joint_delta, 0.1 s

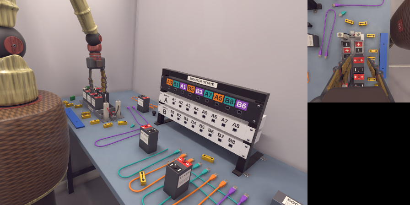R joints -20 3 38 106 -11 36 128, 455 124 154, 0 -12 -99, -99 15 -1, 55. Torso joints 316. Base. Camera -89 -748 440, 73 60 -33, 65 -75 9

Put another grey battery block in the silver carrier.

R560467502538487490406509 B500500500
